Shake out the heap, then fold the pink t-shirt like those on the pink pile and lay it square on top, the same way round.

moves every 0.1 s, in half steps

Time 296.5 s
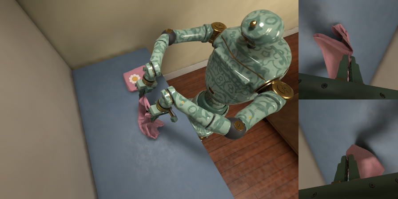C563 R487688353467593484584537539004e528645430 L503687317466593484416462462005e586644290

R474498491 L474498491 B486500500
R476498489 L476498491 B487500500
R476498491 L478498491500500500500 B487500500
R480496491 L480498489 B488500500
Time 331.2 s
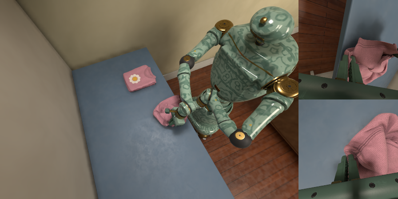C563 R533726321468594486483509598004e558667400 L564735343449583479423444468005e608673286

R513458534496520488500
R515460539498522488500
R517464541498522488500
R517470541496524490500e473476533
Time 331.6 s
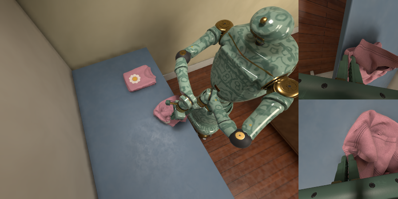C563 R536718329473596488499512599004e552664407 L564735343449583479423444468005e608673286

R517476543496526490500
R516480547496526490500
R516482549496528490500
R516484551496530490500
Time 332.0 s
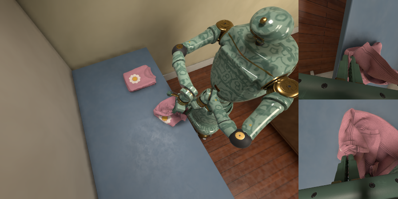C563 R539714338477597490518515597004e546660415 L564735343449583479423444468005e608673285

R516486551496530490500
R518488553496530492500
R518492553496530492500
R516498553496530494500
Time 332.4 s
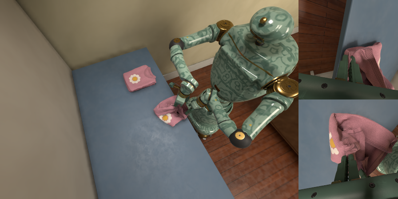C563 R542712349480598491539517590004e542657425 L564735343449583479423444468005e608673285

R516504551494530496500
R516508551494530498500
R516510551494530498500
R516514549494530498500
